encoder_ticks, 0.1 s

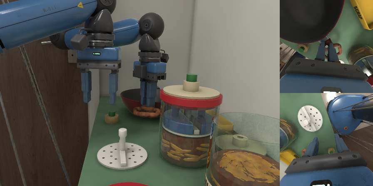R joints -19 -22 133 0 -111 -51, 278 -147 122, 0 0 -100, -94 34 0, 54. L joints -38 15 88 0 -102 -114, 431 -57 82, 0 0 -100, 47 -88 0, 14. Torso joints 723. Base. Camera 239 -651 252, 26 94 -23, 96 -26 3
1832,1801,3558,2049,783,1466,54,1617,2213,3044,2048,886,748,14,723,0,0,2048

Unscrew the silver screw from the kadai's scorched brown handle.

1832,1801,3558,2049,783,1466,54,1617,2214,3042,2048,887,648,7,723,0,0,2048
